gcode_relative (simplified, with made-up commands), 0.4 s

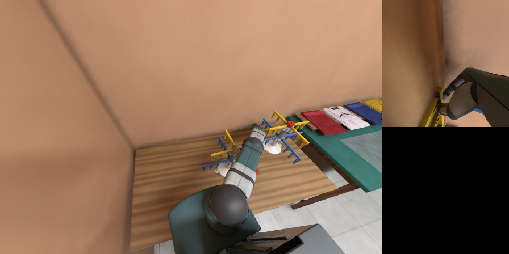R 510 -693 13, -14 -73 -66, 98 -19 0, 3, tips 15 33 124, 16 57 126, 6 44 71. Base. Head -20 48. Camera 14 146 881, 63 -23 -74, -34 -94 0

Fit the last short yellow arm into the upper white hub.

G91 G1 X-0.2 Y2.1 Z3.3 A0.0 B0.0 C0.0 S0.0
M100 (middle) 0.1 0.3 -4.0
